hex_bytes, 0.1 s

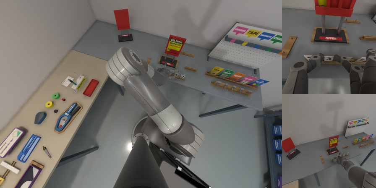R 222 756 537, 31 62 72, 92 -3 -38, 28, tips 0 -27 176, 30 117 164, 0 25 178, -30 115 165. Base. Camera 816, 0 93 36, 100 0 0

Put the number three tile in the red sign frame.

8578087BE800800800E958008008008007DF8168008008008007F380A800800800
